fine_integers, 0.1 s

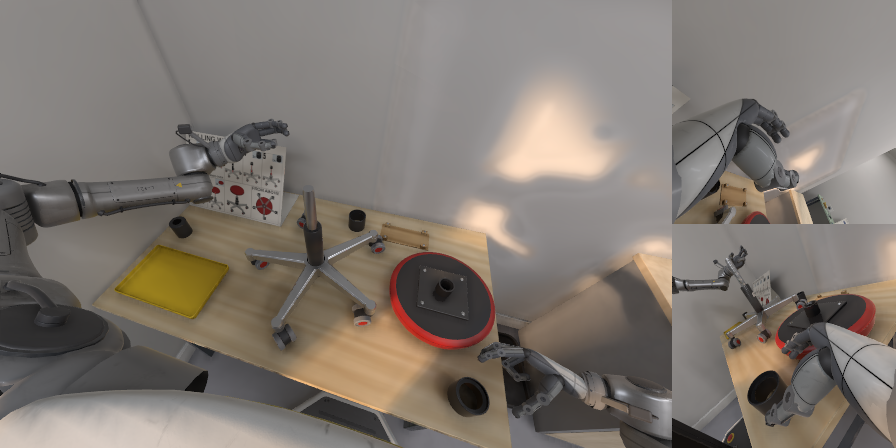R 327 -306 768, -50 73 -47, 83 56 0, 92, tips 10 -3 134, 25 105 136, 7 105 135, -11 44 71. L 639 325 1101, -3 -99 16, -100 3 1, 54, tips 13 -15 134, 26 -86 135, 6 -86 135, -11 -44 72. Base. Head 16 49. Camera 129 22 1424, 63 19 -75, 28 -96 0
32706,-30603,76791,-9858,-18654,-5941,9218,982,-305,13386,2546,10546,13568,683,10520,13538,-1089,4358,7130,63874,32532,110106,10763,-10978,12491,5429,1286,-1548,13365,2593,-8616,13513,649,-8577,13489,-1070,-4373,7166,0,0,0,2843,8494

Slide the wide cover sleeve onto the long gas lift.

30971,-28320,74628,-9854,-18660,-5947,9239,946,-293,13385,2552,10549,13566,685,10502,13538,-1088,4367,7081,63847,32545,110109,10762,-10971,12489,5405,1245,-1505,13353,2595,-8598,13511,645,-8575,13487,-1069,-4373,7131,11,-7,-4,2840,8495
